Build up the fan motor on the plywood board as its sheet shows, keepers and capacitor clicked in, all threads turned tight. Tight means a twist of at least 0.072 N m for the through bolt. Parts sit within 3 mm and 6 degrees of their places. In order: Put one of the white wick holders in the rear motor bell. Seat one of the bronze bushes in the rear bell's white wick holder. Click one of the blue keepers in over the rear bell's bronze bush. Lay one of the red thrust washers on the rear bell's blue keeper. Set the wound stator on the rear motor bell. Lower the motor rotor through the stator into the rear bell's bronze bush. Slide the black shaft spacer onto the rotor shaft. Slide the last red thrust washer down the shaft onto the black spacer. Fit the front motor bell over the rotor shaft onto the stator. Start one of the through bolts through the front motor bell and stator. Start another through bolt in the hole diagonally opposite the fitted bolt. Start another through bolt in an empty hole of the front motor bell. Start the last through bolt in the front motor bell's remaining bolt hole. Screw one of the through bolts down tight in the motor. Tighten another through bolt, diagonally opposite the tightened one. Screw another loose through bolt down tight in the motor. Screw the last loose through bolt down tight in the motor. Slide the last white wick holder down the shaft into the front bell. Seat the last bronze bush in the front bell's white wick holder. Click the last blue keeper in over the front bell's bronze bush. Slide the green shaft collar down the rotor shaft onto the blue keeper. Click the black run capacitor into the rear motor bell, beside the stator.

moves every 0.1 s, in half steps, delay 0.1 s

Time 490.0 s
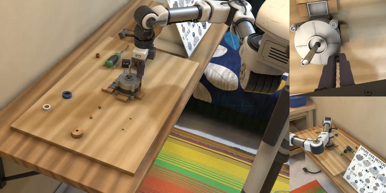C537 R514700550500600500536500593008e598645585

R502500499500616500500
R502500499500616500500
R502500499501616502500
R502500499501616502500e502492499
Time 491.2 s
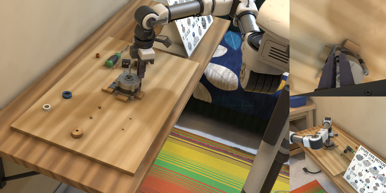C537 R515700550500600500524500403008e598635584

R499498498501616502500
R500498500500616500500
R500498500500616500500
R500498500500616500500
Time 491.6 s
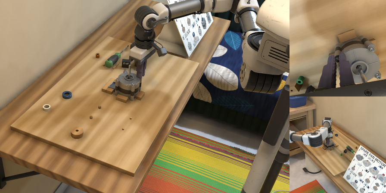C537 R514700549500600500443500418008e598630583

R500498500501616502500
R500498500501616502500
R500498500500616500500e498478492
R500498500500616500500e498508501
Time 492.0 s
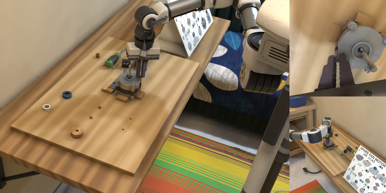C537 R514700549500600500401500488008e598624581

R500498500500616500500e502510503
R500498500500608500500
R502498499500570500500
hold
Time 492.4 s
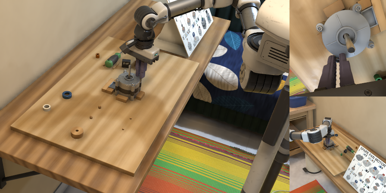C537 R514700549500600500424500565008e598623581

hold
hold
R502498499500500500510
R502498499500500500506
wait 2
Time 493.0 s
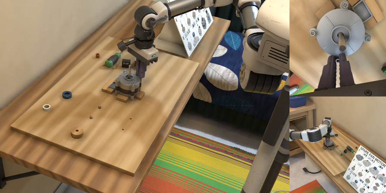C537 R514700549500600500432500574008e598622580

hold
hold
R500500500500474500500
R500500500500426500500
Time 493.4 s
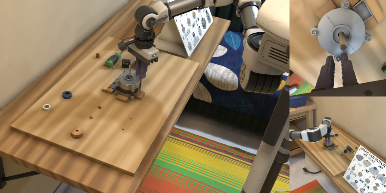C537 R514700549500600500431500572014e598622580

R500500500500392500500
R500502500500380500500e502538511
R500502500500378500500
R500500500500378500500
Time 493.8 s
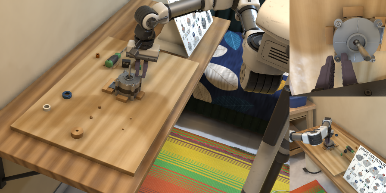C537 R514700549500600500400500504014e598627582

R498500501500378500500
R500500500502380499500
R500500500502380499500
R500500500500378500500
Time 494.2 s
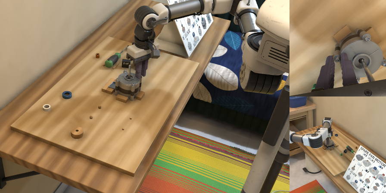C537 R514700549500600500433500425014e598632583

R500500500499378498500
R500500500499380498500e498524504
R500502500500380500500
R500502500500378500500
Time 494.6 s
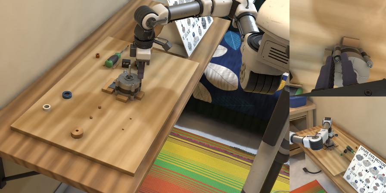C537 R514700549500600500515500401014e598637584

R500500500500378500500
R500500500500378500500
R500500500499380498500
R500500500499380498500
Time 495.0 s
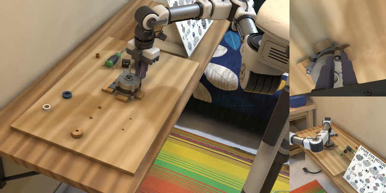C537 R514700549500600500586500450014e598640585

R500500500500378500500
R500500500500378500500e499524503
R500500500500378500500
R500502500500380500500
